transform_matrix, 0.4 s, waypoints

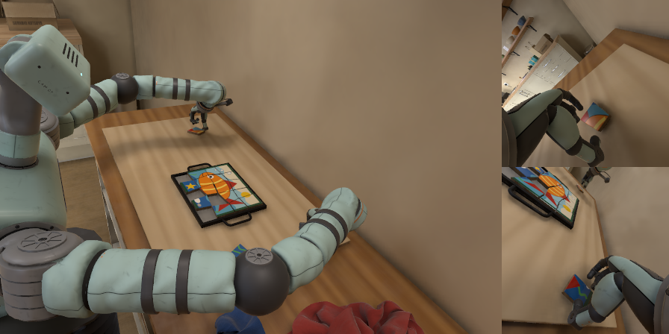R 687 -202 27, 0 0 -100, 44 90 0, 27, tips 13 12 91, 13 66 91, 5 36 62. L 641 446 43, 0 -1 -100, 25 -97 1, 34, tips 13 -7 92, 13 -71 93, 6 -36 62. Base. Camera 190 -632 627, 47 70 -54, 86 -50 10
right matrix: -0.896 0.445 0.000 0.687 0.445 0.896 -0.001 -0.202 0.000 -0.001 -1.000 0.027; gripper: 0.027; thumb: 0.013 0.012 0.091; index: 0.013 0.066 0.091; middle: 0.005 0.036 0.062
left matrix: 0.968 0.251 -0.003 0.641 0.251 -0.968 -0.008 0.446 -0.005 0.007 -1.000 0.043; gripper: 0.034; thumb: 0.013 -0.007 0.092; index: 0.013 -0.071 0.093; middle: 0.006 -0.036 0.062
base: 0.000 0.000 0.000

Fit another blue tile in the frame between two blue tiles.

right matrix: -0.896 0.445 -0.001 0.687 0.445 0.896 -0.001 -0.202 0.001 -0.001 -1.000 0.027; thumb: 0.012 0.012 0.091; index: 0.012 0.066 0.091; middle: 0.005 0.037 0.062
left matrix: 0.913 0.408 0.002 0.643 0.408 -0.913 0.003 0.463 0.003 -0.002 -1.000 0.029; thumb: 0.013 -0.008 0.093; index: 0.012 -0.071 0.094
